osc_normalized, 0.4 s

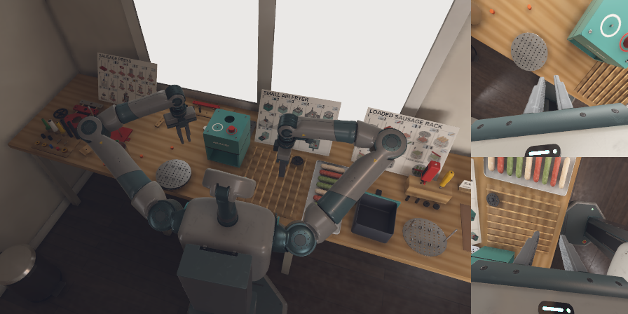R 400 -149 318, 0 0 -100, -100 6 0, 48. L 489 305 318, 0 0 -100, 55 -83 0, 21. Base. Camera -445 -167 1446, 60 16 -78, 20 -98 -4

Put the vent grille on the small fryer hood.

[-0.001, 0.003, 0.001, 0.000, 0.000, 0.000, 0.26, -0.001, 0.003, 0.000, 0.000, 0.000, 0.000, 0.68, 0.160, 0.389, -0.359]
